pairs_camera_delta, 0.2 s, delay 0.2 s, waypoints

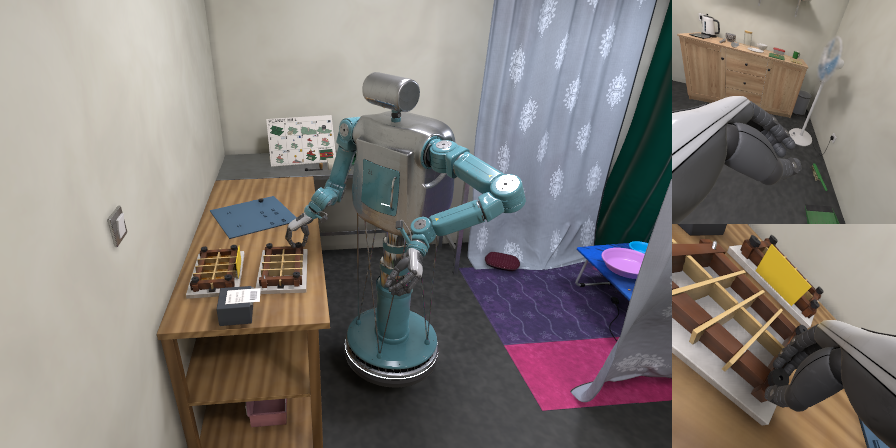R -156 83 1893, 1 88 47, -100 6 -7, 23, tips 15 28 125, 24 67 125, 6 66 126. L 164 186 1353, -75 66 -1, -39 -43 81, 13, tips 15 -33 124, 21 -61 125, 4 -61 125. Base. Camera 1020, -1 -88 -47

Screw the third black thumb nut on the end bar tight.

R: position x=+0 y=+0 z=+0 rotation rx=-0.5 ry=-41.4 rz=-21.7 grip=+5 thumb thumb_x=+0 thumb_y=-3 thumb_z=+0 index index_x=-1 index_y=+1 index_z=+0 middle middle_x=+0 middle_y=+3 middle_z=+0 | L: position x=+1 y=+0 z=+0 rotation rx=+0.2 ry=+0.2 rz=-0.1 grip=-1 thumb thumb_x=+0 thumb_y=+0 thumb_z=+0 index index_x=+0 index_y=+0 index_z=+0 middle middle_x=+0 middle_y=+1 middle_z=+0 | base forward=+0 left=+1 turn_left=+0.0
